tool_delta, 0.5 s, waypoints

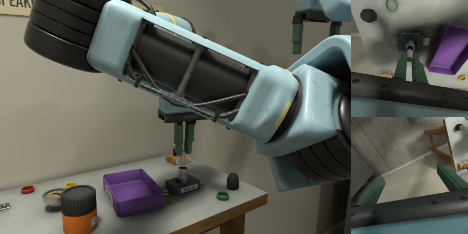R 368 -31 760, 0 100 0, -94 0 -35, 110. L 18 197 626, -3 100 9, -92 0 -39, 12. Base. Camera 298, 0 19 98, 100 0 0

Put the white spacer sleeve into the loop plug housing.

R500500500 L503500525500500500488 B500500500
